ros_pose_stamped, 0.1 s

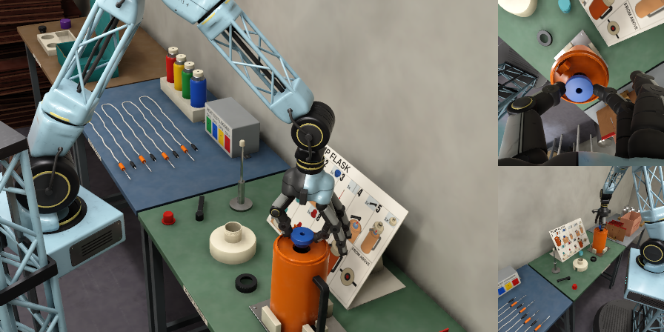R 442 -432 1017, 0 0 -100, 46 -89 0, 45, tips 0 -39 175, 30 95 176, 0 29 177, -30 94 177. Camera -548 -1133 1957, 63 56 -54, 67 -74 2
pose: {position: {x: 0.4419, y: -0.4324, z: 1.0168}, orientation: {x: 0.972, y: 0.236, z: 0.000, w: 0.001}}
gripper: {position: 0.0446}
thumb: {thumb_x: 0.0000, thumb_y: -0.0386, thumb_z: 0.1753}
index: {index_x: 0.0303, index_y: 0.0952, index_z: 0.1765}
middle: {middle_x: 0.0000, middle_y: 0.0293, middle_z: 0.1775}
ring: {ring_x: -0.0303, ring_y: 0.0942, ring_z: 0.1767}

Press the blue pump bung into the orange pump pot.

pose: {position: {x: 0.4423, y: -0.4336, z: 1.0096}, orientation: {x: 0.972, y: 0.236, z: 0.000, w: 0.001}}
gripper: {position: 0.0297}
thumb: {thumb_x: 0.0000, thumb_y: -0.0152, thumb_z: 0.1684}
index: {index_x: 0.0303, index_y: 0.0949, index_z: 0.1766}
middle: {middle_x: 0.0000, middle_y: -0.0056, middle_z: 0.1635}
ring: {ring_x: -0.0303, ring_y: 0.0941, ring_z: 0.1768}
